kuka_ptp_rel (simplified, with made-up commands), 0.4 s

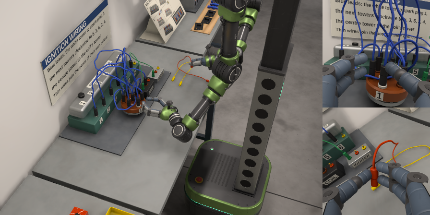R joints -91 -31 102 94 65 50, 293 -60 133, 84 -21 -50, -40 -87 -30, 6, tips 0 -15 145, 12 8 146, -12 8 147. L joints 62 -11 64 85 -109 -43, 395 317 136, 98 -10 16, -10 -99 0, 28, tips 0 23 146, 12 -22 147, -12 -22 147. Torso joints 798. Base. Camera -205 1598 1420, 28 -68 -68, -93 -38 0

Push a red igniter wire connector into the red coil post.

R: PTP_REL {A1 2.94, A2 1.85, A3 -6.85, A4 -12.82, A5 -7.08, A6 -2.29}
R: GRIP(0.0)
L: GRIP(27.4)
